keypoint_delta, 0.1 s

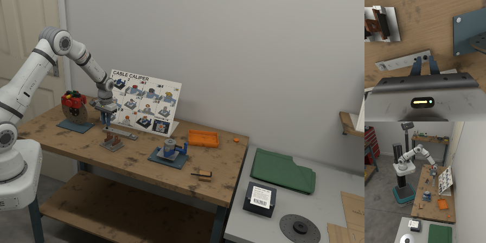R -325 797 1394, 0 100 0, -88 0 47, 20. Base. Camera 852, 5 47 88, 99 -10 0

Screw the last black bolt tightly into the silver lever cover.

R500503500
